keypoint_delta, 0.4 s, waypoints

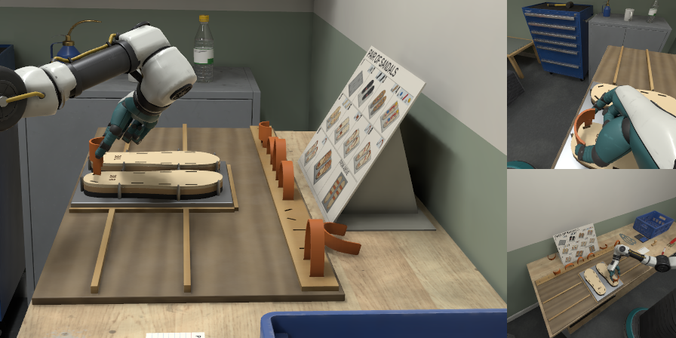R -264 411 1492, -57 82 -5, -8 0 100, 35, tips 15 13 124, 15 82 125, 6 45 62, -10 43 56, -22 41 51. Base. Camera 525, 1 29 96, 100 -3 0

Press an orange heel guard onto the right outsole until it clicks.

R499505501497499517500498486t502523496i502476496m500500500r500499500l500500500 B500500500
